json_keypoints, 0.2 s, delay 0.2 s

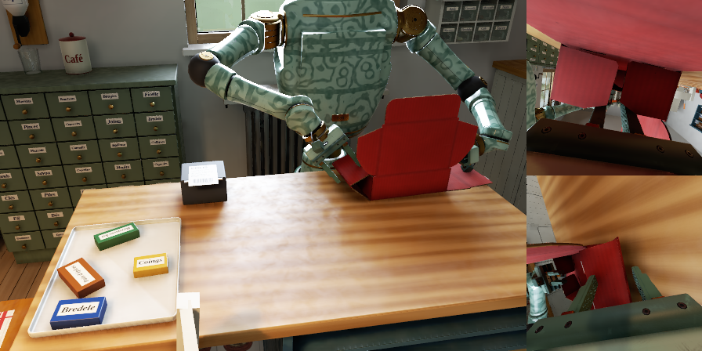R 477 -86 67, 17 61 -77, 4 -79 -62, 62. L 456 163 70, 4 -98 -21, 100 4 2, 24. Base. Camera 1484 -468 593, -88 13 -45, 16 99 -2
{"right": {"points": [456.6, -159.8, 159.9, 474.9, -54.0, 92.5, 478.2, -118.4, 42.0]}, "left": {"points": [451.1, 280.7, 94.9, 478.0, 164.3, 70.1, 434.2, 162.6, 69.5]}, "base": [0.0, 0.0, 0.000]}

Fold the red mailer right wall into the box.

{"right": {"points": [462.4, -159.9, 142.7, 477.6, -43.0, 97.4, 480.1, -93.1, 37.0]}, "left": {"points": [451.5, 280.5, 88.9, 478.5, 164.1, 63.9, 433.5, 162.4, 63.7]}, "base": [-0.1, -0.1, 0.000]}
